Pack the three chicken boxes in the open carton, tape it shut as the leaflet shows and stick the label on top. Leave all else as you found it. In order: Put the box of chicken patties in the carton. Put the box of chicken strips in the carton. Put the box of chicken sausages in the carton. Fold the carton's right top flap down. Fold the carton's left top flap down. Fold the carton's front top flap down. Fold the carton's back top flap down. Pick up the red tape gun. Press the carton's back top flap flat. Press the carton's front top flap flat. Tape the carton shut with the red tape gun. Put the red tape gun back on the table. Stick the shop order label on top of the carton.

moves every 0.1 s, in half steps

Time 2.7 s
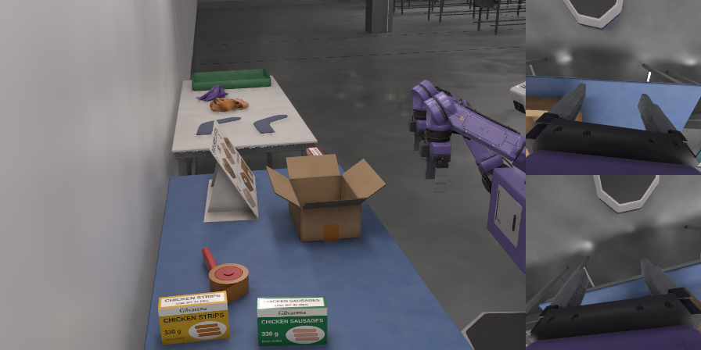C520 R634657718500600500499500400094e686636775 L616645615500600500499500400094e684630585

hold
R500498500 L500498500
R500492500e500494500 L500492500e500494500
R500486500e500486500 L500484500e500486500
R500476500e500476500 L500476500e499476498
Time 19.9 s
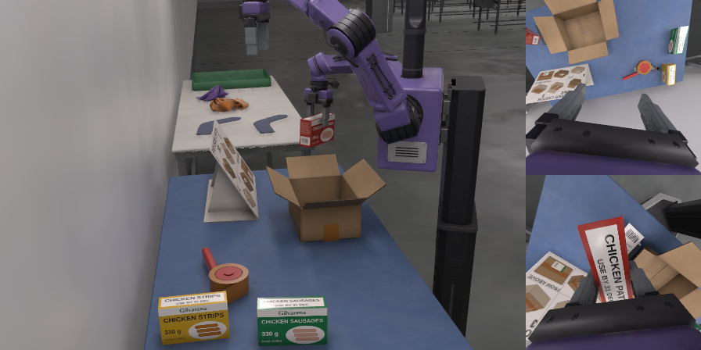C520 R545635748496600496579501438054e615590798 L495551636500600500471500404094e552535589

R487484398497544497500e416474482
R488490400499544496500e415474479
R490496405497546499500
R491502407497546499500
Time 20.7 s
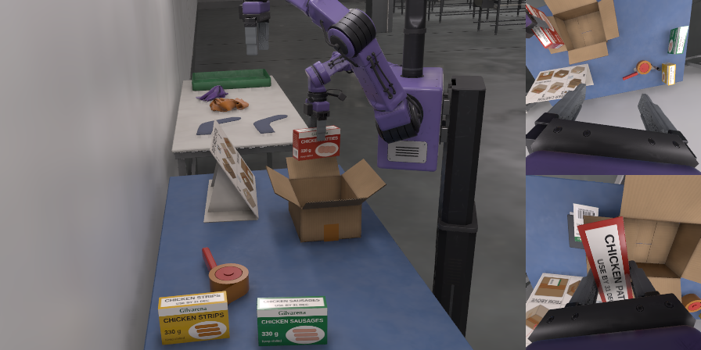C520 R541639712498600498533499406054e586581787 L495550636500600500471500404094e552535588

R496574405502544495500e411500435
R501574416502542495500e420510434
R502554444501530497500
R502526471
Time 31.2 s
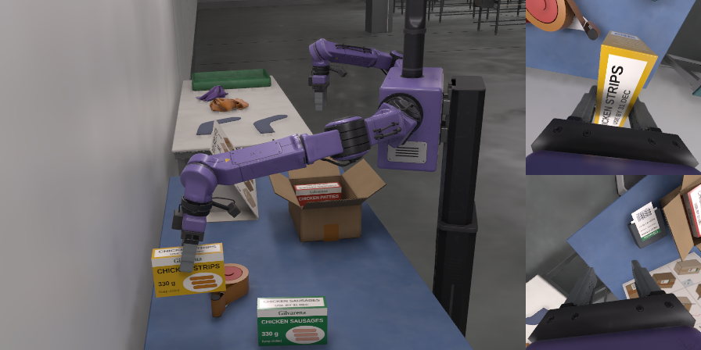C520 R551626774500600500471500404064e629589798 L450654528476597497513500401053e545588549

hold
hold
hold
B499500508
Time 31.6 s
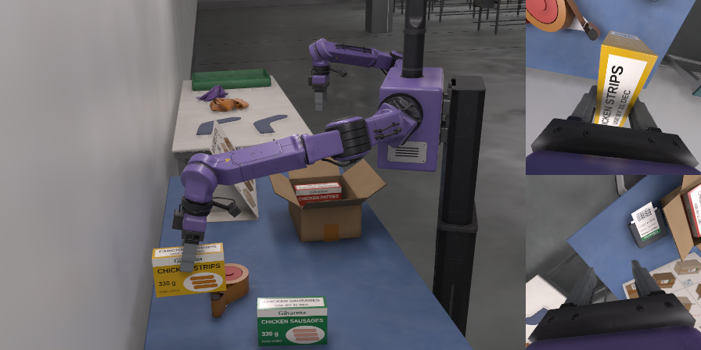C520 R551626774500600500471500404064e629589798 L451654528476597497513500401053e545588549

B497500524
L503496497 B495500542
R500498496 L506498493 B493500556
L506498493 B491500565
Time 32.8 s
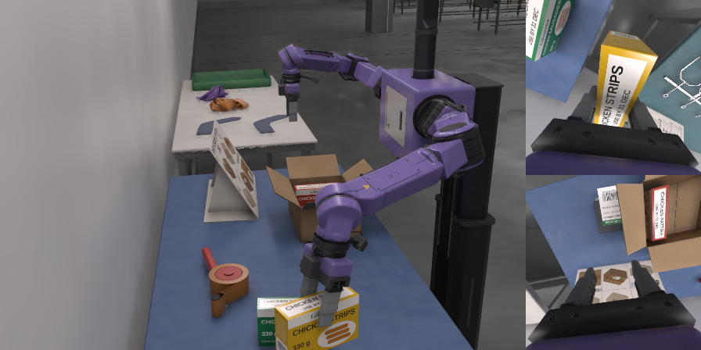C520 R521626739500600501509501400064e585589790 L520654474479597488549500413053e600588528

hold
hold
hold
R502498499
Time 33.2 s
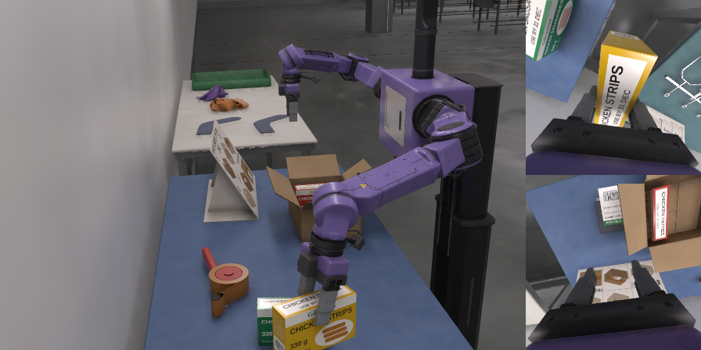C520 R521626740500600500508500400064e586589791 L519654474479597488549500413053e599588528

hold
hold
hold
hold
hold
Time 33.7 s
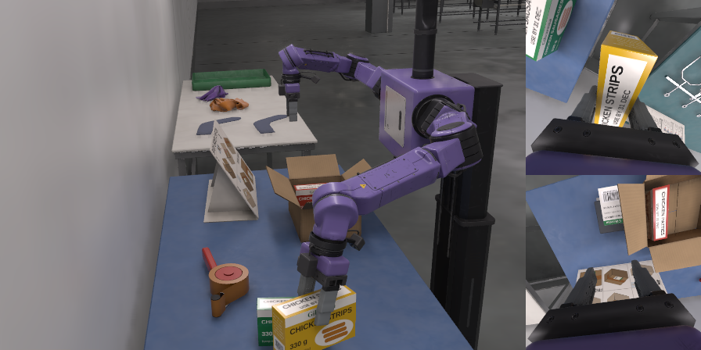C520 R521626740500600500508500400064e586589791 L518654475479597488549500413053e599588528

L498486535500502500500
L493474571503504501500
L488464599
L491462606503504501500
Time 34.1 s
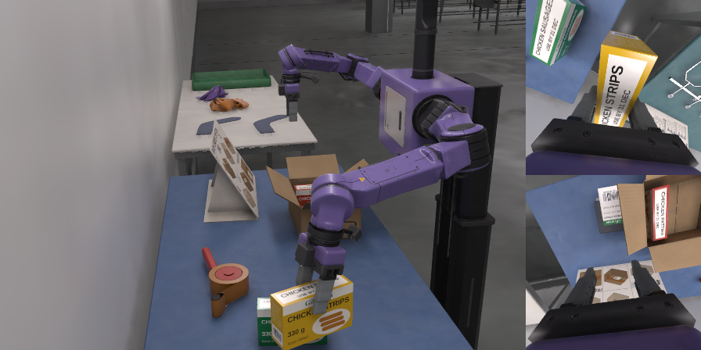C520 R521626740500600500508501400064e585589791 L518652481479597489548500412053e604589527

L490462609503504501500
L490466611503506501500
L492466616504506500500
L495468624504506500500
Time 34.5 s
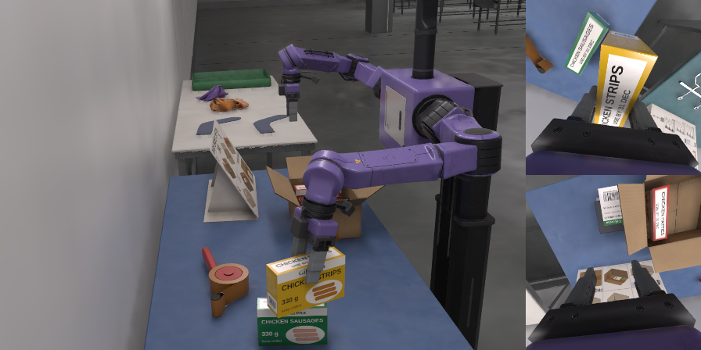C520 R521626740500600500508500400064e585589791 L516645502478597491545502411053e610592526

L499470629503506501500
L503476627503506501500
L505480616500506500500
L506484602502506499500
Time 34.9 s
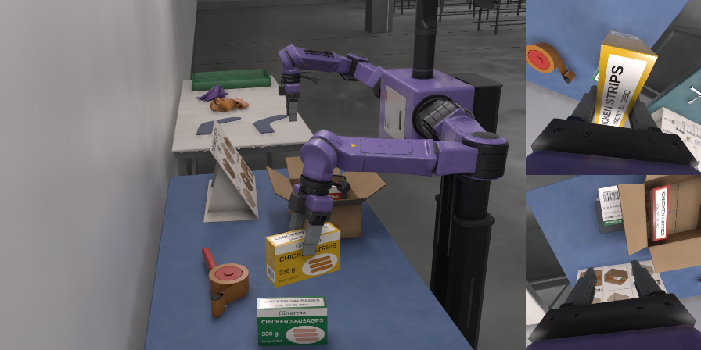C520 R521626740500600500508500400064e585589791 L516641523477597492542503409053e612593526

L506486594499508498500
L507488593500508500500
L509488597499508498500
L509490599500506500500
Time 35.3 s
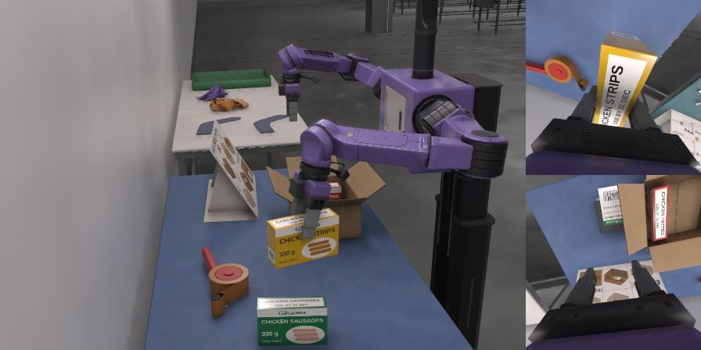C520 R521626740500600500508500400064e585589791 L517640538477597493538502408053e612592526

L511490603499506498500
L513490604500508500500
L514490606497508499500
L515492608498508501500e471468507
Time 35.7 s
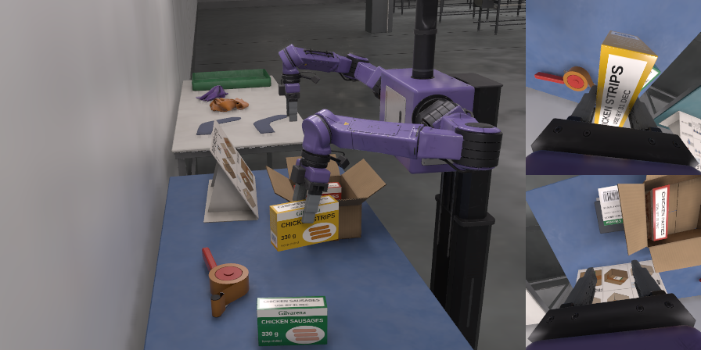C520 R521626740500600500508500400064e585589791 L519638556477597493535501406053e608587526

L513492608497506499500
L513492608499508498500
L513492608
L513492608500508500500
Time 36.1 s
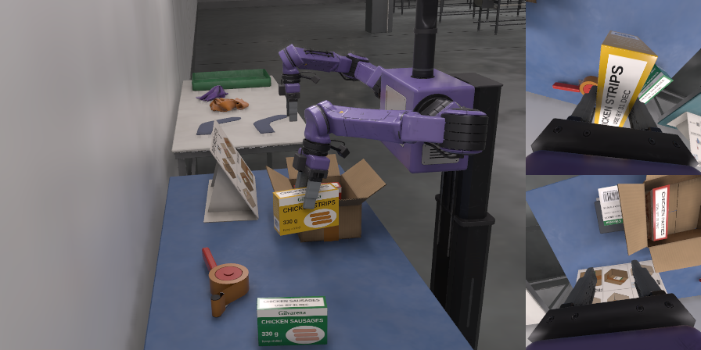C520 R521626740500600500508500400064e586589791 L521637574478597492531499405053e601579529

L514492610500508500500
L514492610500508500500
L515492608499508498500e438444547
L515492608499508498500e437446554
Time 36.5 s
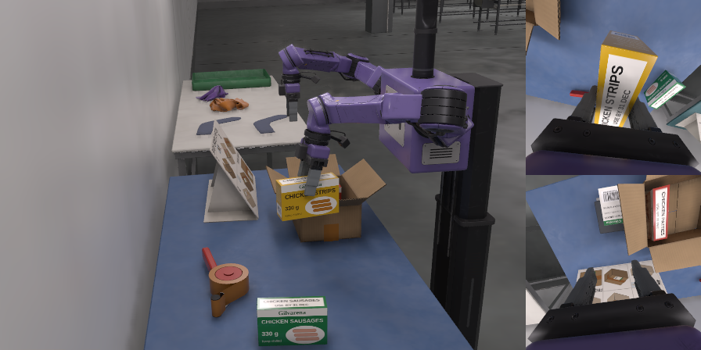C520 R521626740500600500508500400064e586589791 L523636593478597492527498404053e591568536

L513492608e436448558
L513492608500506500500e439448564
L512492605498508501500e440454567
L513494602498508501500
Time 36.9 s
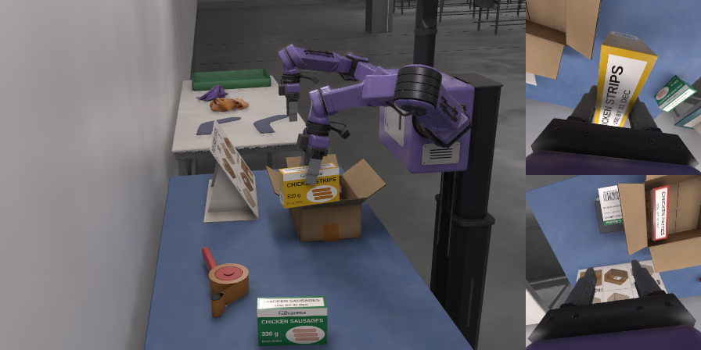C520 R521626740500600500508500400064e585589791 L525636609478597492524497403053e580560546

L514496599500508500500
L513498596500508500500
L513500591500508500500e455476573
L512500589500506500500e455482574
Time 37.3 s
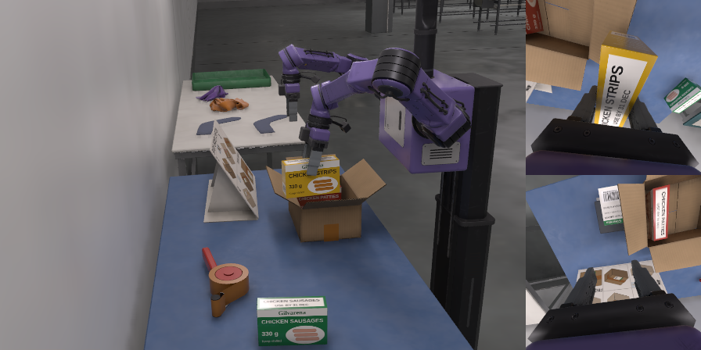C520 R521626740500600500508500400064e585589791 L528636627478597492519496402053e571553559

L516504592500506500500e457486578
L518508598500506500500e460486586
L522514609502506499500e458490597
L526522621503504501500e459494607
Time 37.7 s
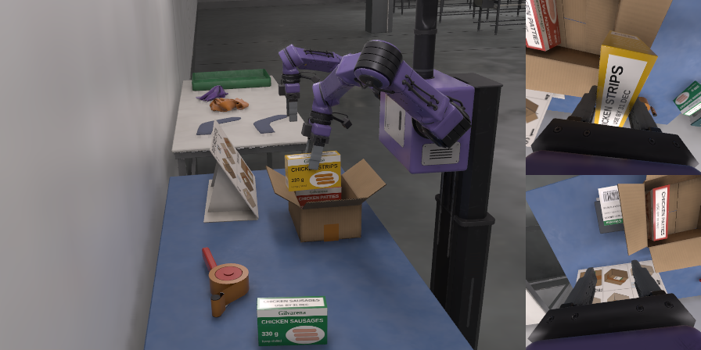C520 R521626740500600500508500400064e585589791 L531637643478597492515495401053e564551574

L531530621504504500500e462502608
L532538612505504502500e469508606
L532542603505504502500e475514597
L532544597505504502500e478518596
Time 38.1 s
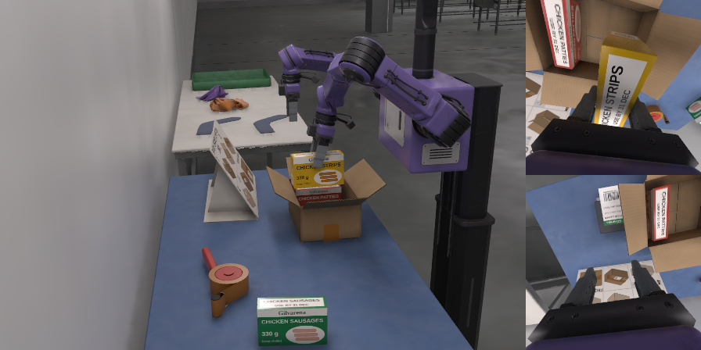C520 R521626740500600500508500400064e585589791 L536644663477597494514497401053e558552592

L531546595505504502500e482524594
L531544587504504500500
L521530562
L511514534503502501500
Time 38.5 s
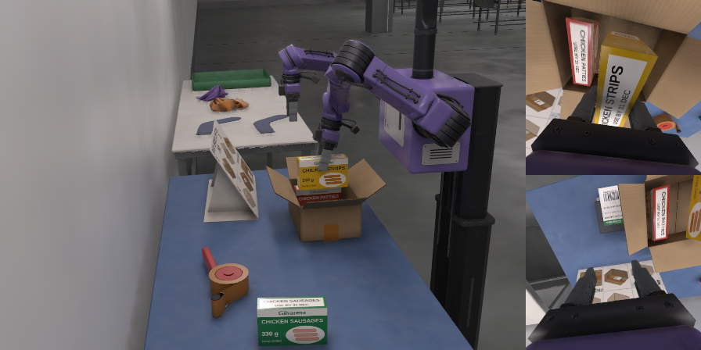C520 R521626740500600500508500400064e585589791 L541652678477597496512499401053e556556607

hold
L500498500
hold
hold
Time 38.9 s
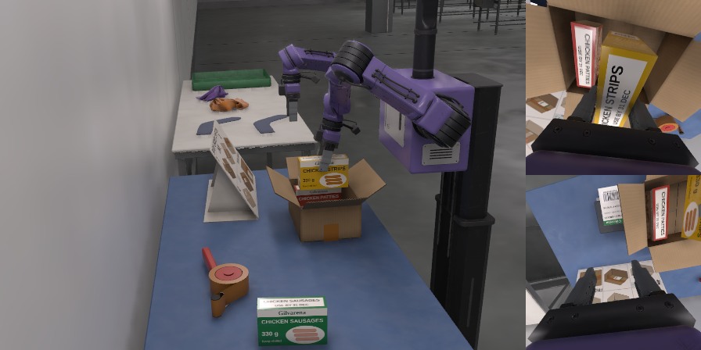C520 R521626740500600500508500400064e585589791 L542652679476597497511500401053e556556608

hold
hold
L499498498
hold
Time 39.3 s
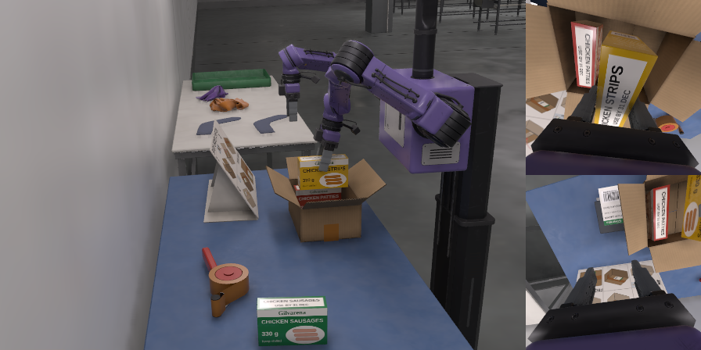C520 R521626740500600500508500400064e585589791 L541652679476597497511500401053e556556608

hold
hold
L502532499
L502568499e482534522
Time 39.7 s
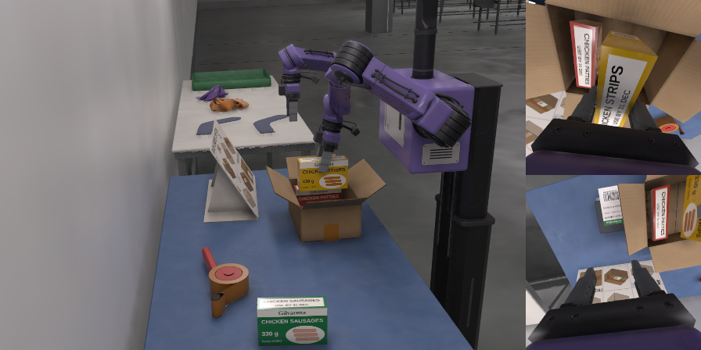C520 R521626740500600500508500400064e585589791 L541653679476597497511500401053e556556609

L502598499e476550533
L502604499e477554534
L502604499e480556537
L502600499e476568528
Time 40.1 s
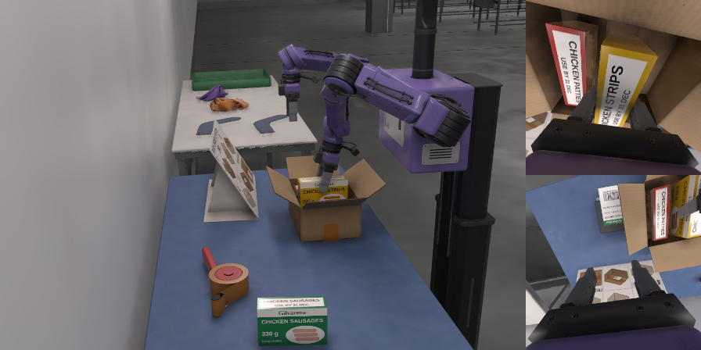C520 R521626740500600500508500400064e586589791 L541673679476597497511500401053e552565615

L502586499e475570514
L502568499e479562508
L502546499e485546501
L502530499502500499510e490530497
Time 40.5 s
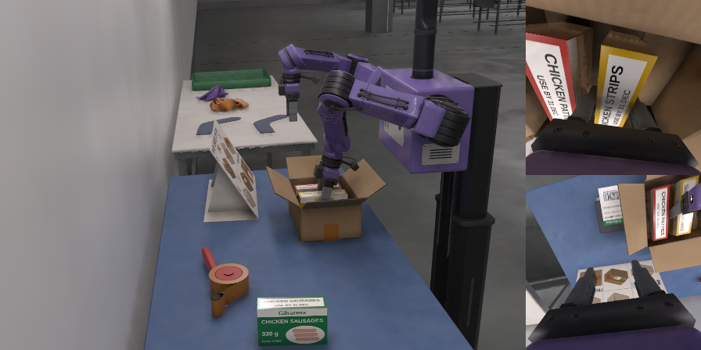C520 R521626740500600500508500400064e586589791 L541684679476597497511500401053e548576617

L502516499e493518494
Le497510497
hold
hold
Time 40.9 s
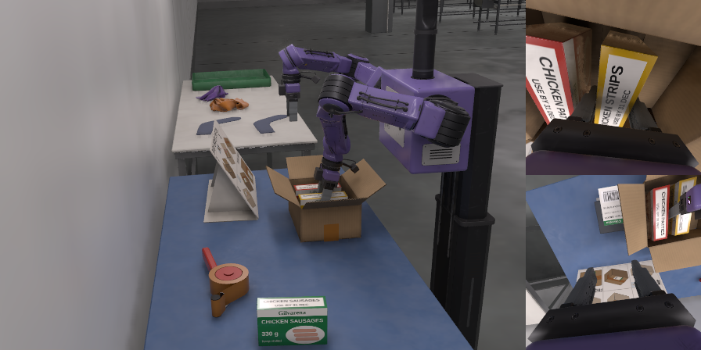C520 R521626740500600500508500400064e585590791 L541686679476597497511500401054e547578616

hold
hold
hold
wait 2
L500466500
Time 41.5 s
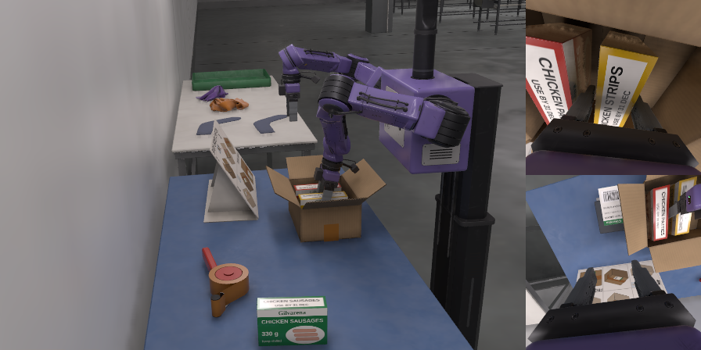C520 R521626740500600500508500400064e585590791 L541686679476597498511500401063e547578616

L500430500e507458478
L499404496e511442468
L499402492e513442461
L495410476e513448450
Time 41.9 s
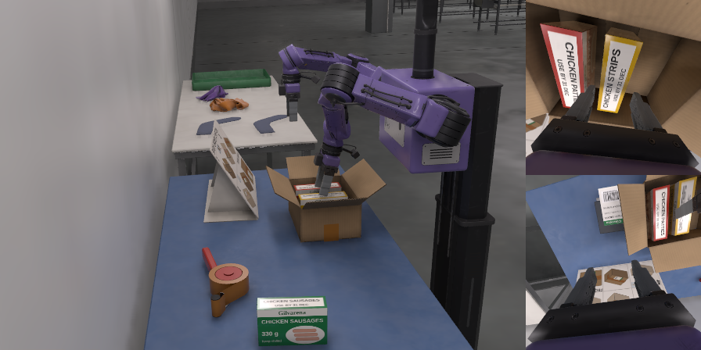C520 R521626740500600500508500400064e585589791 L541671678476597498511501401063e549570612

L491420459499500498500e512454436
L487436432499502496500e511462415
L484448412498502494521e511468400
L483456399500502494500e517476391
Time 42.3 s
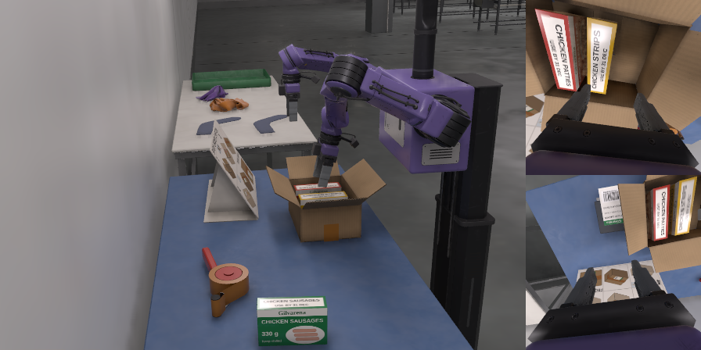C520 R521626740500600500508500400064e586590791 L539661669477597498510500401078e551563598

L481460392e524480382
L480464384500502496500e534488374
L478470378498502494500e541496371
L477478376498502494500e546506374
